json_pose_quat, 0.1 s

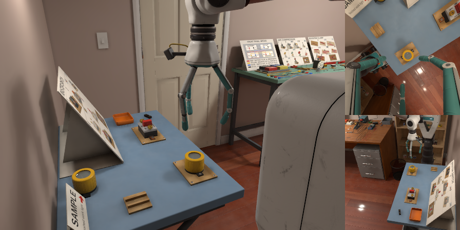R 495 -28 186, 0 1 -100, 55 -83 -1, 109, tips 0 -61 200, 53 31 199, -53 30 200. Base. Camera -35 200 427, 89 -26 -37, -28 -96 -1
{"arm": {"position": [0.495, -0.028, 0.186], "rotation": [0.003, -0.957, -0.289, 0.001], "gripper": 0.109, "thumb": [0.000, -0.061, 0.200], "index": [0.053, 0.031, 0.199], "middle": [-0.053, 0.030, 0.200]}, "base": [0.000, 0.000, 0.000]}

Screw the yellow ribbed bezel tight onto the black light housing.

{"done": true}
